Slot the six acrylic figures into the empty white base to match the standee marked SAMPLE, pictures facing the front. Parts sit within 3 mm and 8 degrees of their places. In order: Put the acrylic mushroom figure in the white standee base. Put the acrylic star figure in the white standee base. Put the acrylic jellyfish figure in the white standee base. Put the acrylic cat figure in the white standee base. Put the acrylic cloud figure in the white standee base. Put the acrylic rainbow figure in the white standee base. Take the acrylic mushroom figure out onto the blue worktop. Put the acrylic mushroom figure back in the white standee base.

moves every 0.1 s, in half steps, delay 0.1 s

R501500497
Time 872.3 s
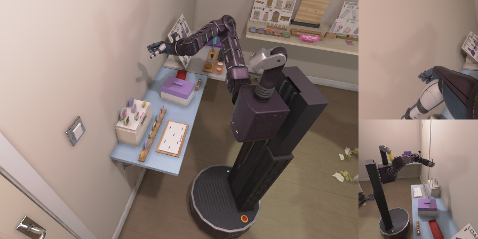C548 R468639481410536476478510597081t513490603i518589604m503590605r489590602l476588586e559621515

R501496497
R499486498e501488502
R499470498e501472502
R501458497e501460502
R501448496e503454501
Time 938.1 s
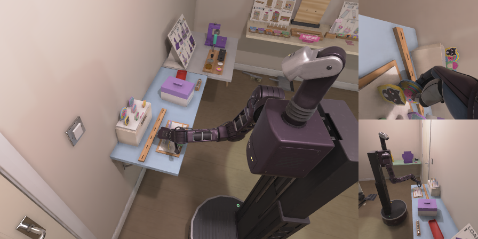C548 R486741434507581559402496517006t512530604i520549605m506549605r492536547l482535543e572704415

Rl501497504
Rr500498503l501499504
Rr500498503l500500502
R500496500
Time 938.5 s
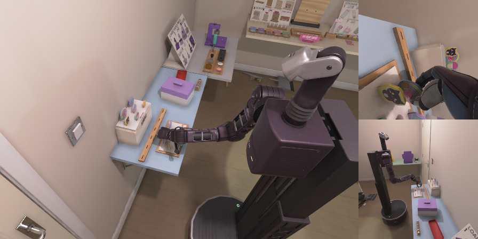C548 R486741434507581559402496517016t512525604i520554605m506554605r492534552l482533548e572704415

R500486500r500500502l500500501
R501476497
R501460497
R502446499t500494500i500506500m499506500r500500501l500500501e499504487
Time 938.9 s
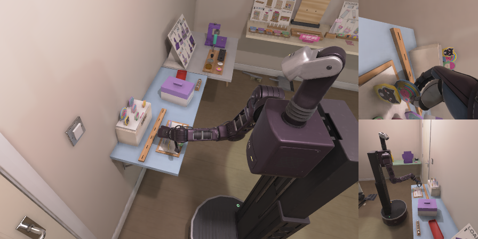C548 R486737434507581559402496517016t512525604i520554605m506554605r492533554l482533549e572704416

R511432503500500504500t500482500i500518500m499518500e511510468
R525426506497500511500t500471500i500528500m500528500e524510471
R541426513495502519500t501473499i500527499m500529500r500501501e546508476
R554432519494504525500t500481499e562506483
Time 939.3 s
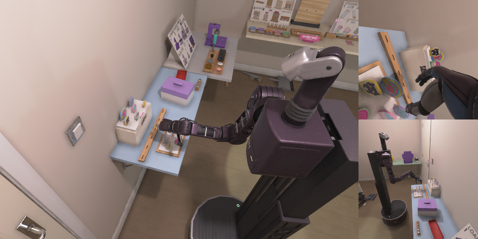C548 R489724435502582557402491517062t512503605i520577606m505577605r492533555l482533550e575705412

R563442522493504527500i500507499m500508500e577500495
R565454521492502529500
R559466520492504529500i500501500
R550476516492504529500
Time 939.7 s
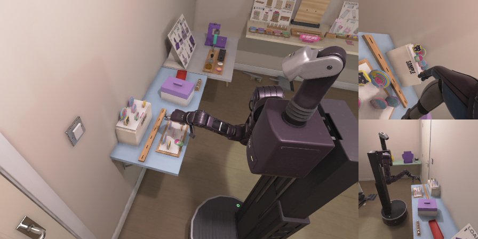C548 R501713440487584552406473520081t512490603i520589604m505590605r492534556l482533550e589705411

R537482510493502523500
R526488508496502516500e547486509
R514494503499502510500e528490511
Re511496507
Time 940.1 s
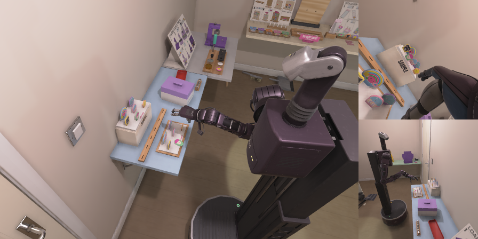C548 R508709442476584549411460524081t512490603i520589604m505590605r492534556l482533550e602702411

hold
hold
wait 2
Ri498500500m499488500
Ri496500500m499466491
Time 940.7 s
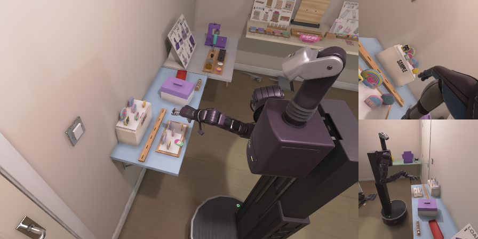C548 R508709442475583550412459524081t512490603i520589604m505590605r492534556l482533550e604702412

Ri494500500m499453471
Ri495500500m501463461
Rm501483469
Rm500496489
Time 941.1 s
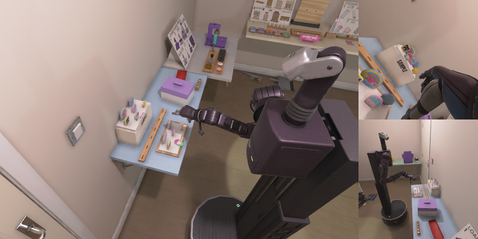C548 R508709442475583550412459524063t512490603i514589604m504541578r492534556l482533550e603702411

Rm500499495
hold
hold
R500504496494486494500t500504501i499497501
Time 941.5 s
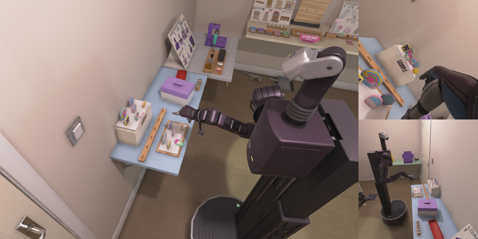C548 R508709442475583550412459524060t512490603i513588604m505537564r492534556l482533550e603702411

R500510493489472486500t501510499i500491498
R502516492487464482500t500514494i500488493
R500520488487464482500t500513488i500488487
R501526483487464482500t500510488i500490488
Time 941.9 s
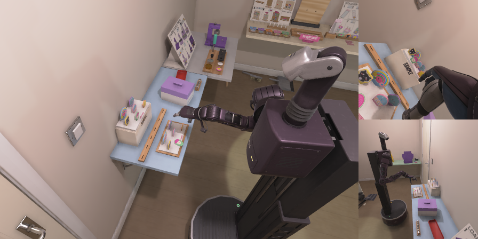C548 R508711441474588541406467512044t513500602i513577603m505536563r492534556l482533550e606697423

R502530480487464482500t501511493i501490494
R504538479487466482500t499503499i500499500m500500499
R503542477487466482500t500510498i501492498m500500498r500500498l501500499
R502548476485464483500t500504499i500498499m501500500r500499500l501500500
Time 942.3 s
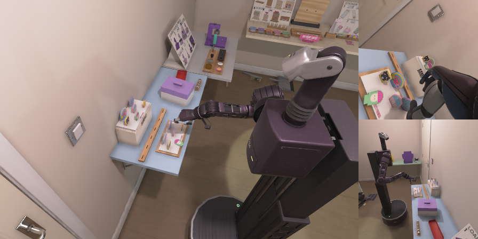C548 R509718437477594527403479490026t513513592i513566592m505536563r492534556l482533550e607689437

R500550477485464483500t501508497i502490497m500500499r500500499l500500499
R501552478487464482500t501499500i500500501m500500501r500500501l500500501
R500552481487464482500t500501499i500495499m500500499r500500499l500499500
R501550486487464482500t500497501i499504501m500500501r500500501
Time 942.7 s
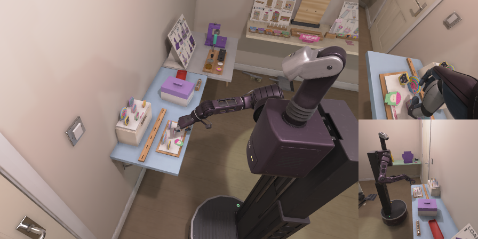C548 R510728432484598513406489467016t514519590i514559590m505536562r492534555l482533549e602680449

R499546491487466482500e444466539
R499542494487466482500e444476527
R497536495487466482500i500501500e445492513
R498528497487466482500
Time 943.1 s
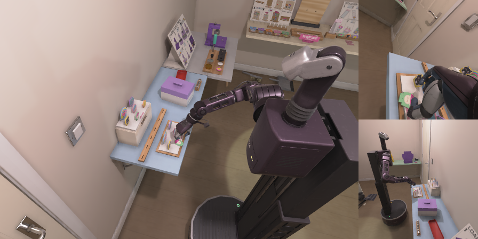C548 R510738430495600501416497446020t514517591i514562591m505536562r492534556l482532550e591673457

R497524495485464483500
R498518497485464483500
R496512498487466482500
R498504497491478489500
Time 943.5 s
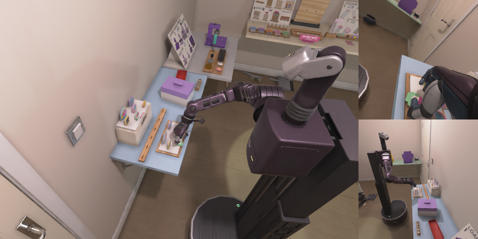C548 R510744430508599492432500427020t514516591i514562591m505536563r492534556l482532550e581676456

hold
hold
hold
hold
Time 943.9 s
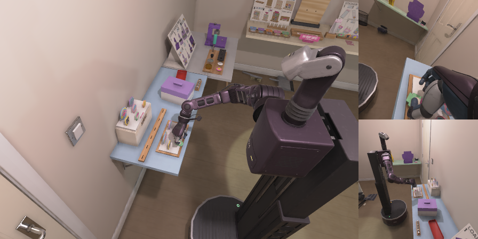C548 R510744429514598489439500421020t514516591i514562591m505536563r492534556l482532550e577677455

R499512498
R501522497503500501500
R501528497
R502528499
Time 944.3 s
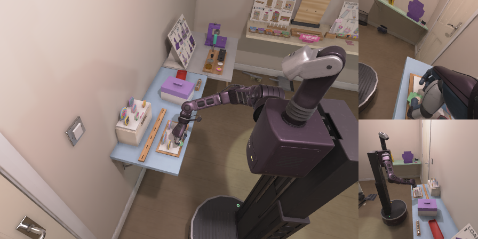C548 R510746429514598489439500421020t514516591i514562591m505536563r492534556l482532550e577678454

R499522498
R499516498
R499508498
hold
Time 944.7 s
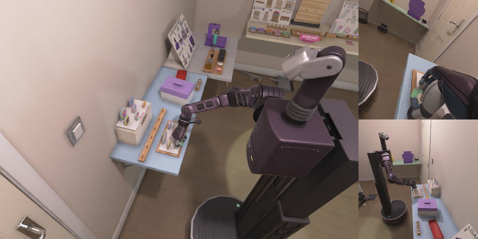C548 R510751429514598490439500421020t514516591i514562591m505536563r492534556l482532550e576681452

hold
R501500497
R501504497
R501508497
R500508500
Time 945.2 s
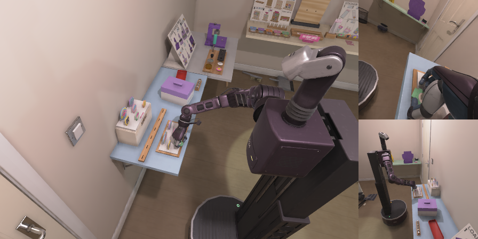C548 R510752429514599490439500421020t514516591i514562591m505536563r492534556l482532550e576681451

R500508500
R499506498
R501504497
hold
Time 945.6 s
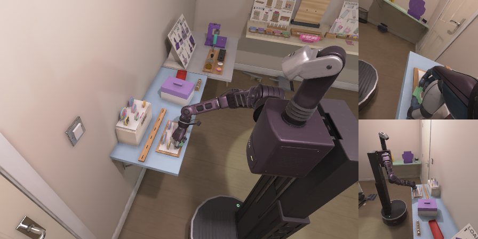C548 R510754429514599490439500421020t514516591i514562591m505536563r492534556l482532550e575682450

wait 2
Rt500505500i500495500
hold
Ri501495500
Ri501495500
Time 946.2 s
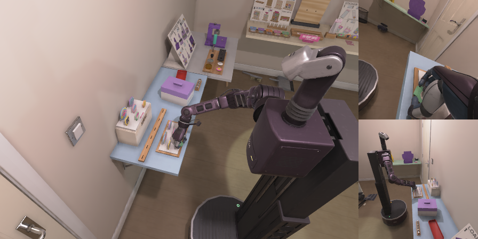C548 R510754429514599490439500421015t514520591i514559591m505536563r492534556l482532550e575682450

Ri501495500
Rt500502499i500495500
Rt501503499i500495500
Rt501500500i500499500
